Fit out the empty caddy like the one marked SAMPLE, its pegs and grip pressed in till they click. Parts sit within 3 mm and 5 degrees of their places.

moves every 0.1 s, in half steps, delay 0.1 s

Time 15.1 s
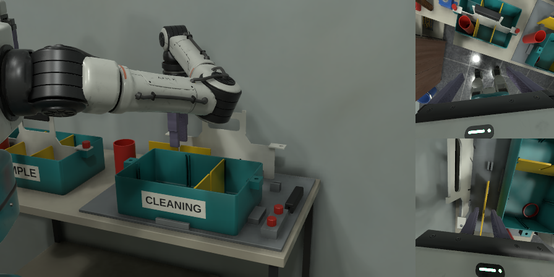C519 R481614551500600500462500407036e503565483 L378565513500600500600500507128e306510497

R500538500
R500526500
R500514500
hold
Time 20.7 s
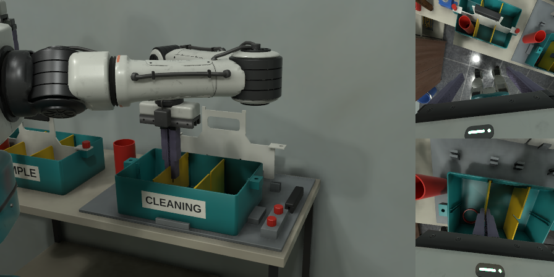C519 R479620512500600500593500462003e519548449 L378565513500600500600500507128e306510497

hold
hold
R500498500500500500533
hold
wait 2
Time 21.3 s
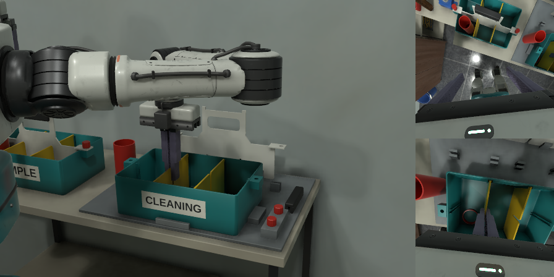C519 R479621512500600500593500462012e519548449 L378565513500600500600500507128e306510497

hold
hold
hold
hold
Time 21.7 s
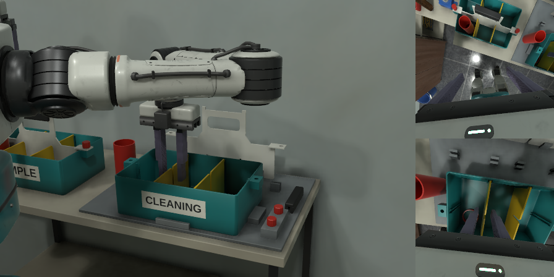C519 R479621512500600500593500462036e519548449 L378565513500600500600500507128e306510497

R504494507503500500500
R513486518
R525474534504500499500
R534462550507500496500
